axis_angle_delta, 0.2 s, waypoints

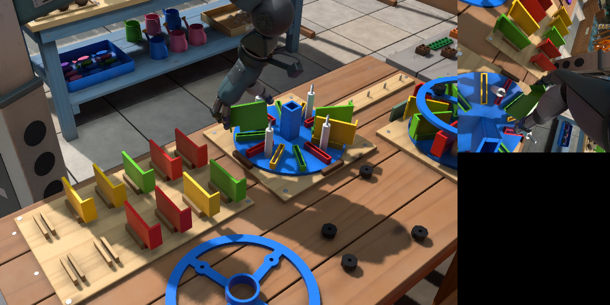R 121 -556 94, 48 -4 -88, -68 62 -39, 88, tips 15 -5 125, 21 100 126, 4 97 126. Base. Camera -623 -960 680, 66 40 -64, 52 -85 0

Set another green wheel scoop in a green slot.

position: 0.0 0.0 -0.2; rotation: -0.13 0.88 0.46 0.2; gripper: 7.3; thumb: 0.1 1.6 0.2; index: 0.0 -1.4 0.3; middle: 0.0 -0.4 0.0
